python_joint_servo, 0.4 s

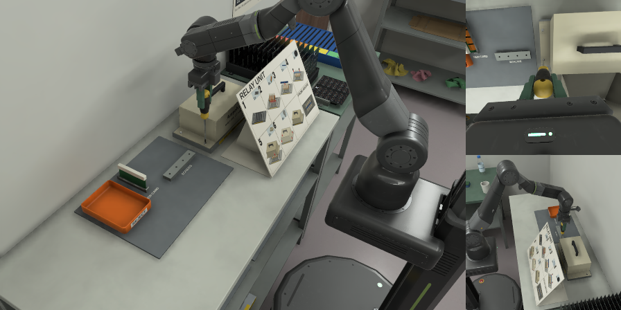R joints -9 45 71 0 65 7, 635 23 199, -1 0 -100, 4 -100 0, 31. Torso joints 527. Base. Camera 74 901 934, 34 -66 -68, -87 -50 5
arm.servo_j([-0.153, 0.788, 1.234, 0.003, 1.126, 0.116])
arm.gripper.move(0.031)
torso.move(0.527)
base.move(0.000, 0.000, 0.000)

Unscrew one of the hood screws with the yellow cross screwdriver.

arm.servo_j([-0.150, 0.788, 1.236, 0.001, 1.125, 0.968])
arm.gripper.move(0.022)
